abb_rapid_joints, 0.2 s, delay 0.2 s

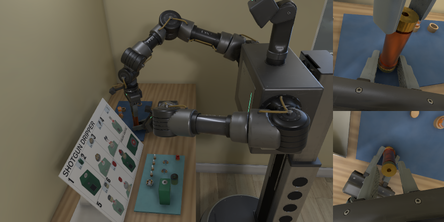R joints 111 13 -127 81 -61 26 -49, 603 -170 114, 0 0 -100, 46 -89 0, 34. L joints 82 -15 -116 78 -38 -62 -31, 599 -171 28, 84 -28 -47, -32 -95 -1, 33. Torso joints 725. Base. Camera 363 850 854, 7 -81 -58, -100 -5 -4
T_ROB_R: MoveAbsJ [111.3,12.6,-126.8,80.8,-61.5,25.5,-49.5], vmax, fine, tool0;
T_ROB_R: g_MoveTo 34.3;
T_ROB_L: MoveAbsJ [81.5,-15.4,-116.2,77.8,-38.3,-61.9,-30.8], vmax, fine, tool0;
T_ROB_L: g_MoveTo 32.8;
Set_torso [725.3];
Set_base [0.0,0.0,0.0];

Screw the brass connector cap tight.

T_ROB_R: MoveAbsJ [111.7,12.2,-127.9,80.9,-60.5,26.0,-102.4], vmax, fine, tool0;
T_ROB_L: MoveAbsJ [81.6,-15.4,-116.3,77.7,-38.2,-61.7,-30.8], vmax, fine, tool0;
T_ROB_L: g_MoveTo 29.0;
